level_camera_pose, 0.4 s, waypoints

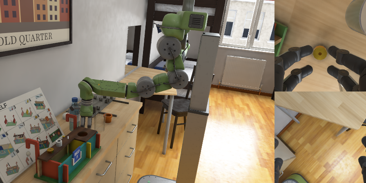R 352 462 2100, -25 90 36, 88 5 48, 126, tips 18 -74 147, 18 74 147, -18 74 147, -18 -74 147. L -229 645 1193, 0 100 0, -11 0 99, 23, tips 18 19 147, 18 -20 147, -18 -20 146, -18 20 147. Base. Camera 686, 3 32 95, 100 -9 0
R588615775475590536588505548126t500500500i500500500m500500500r500500500 L443661548500600500489500599023t500500500i500500500m500500500r500500500 B500500500

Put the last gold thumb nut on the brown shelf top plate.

R588615775475590537588505548126 L443666548500600500489500599024
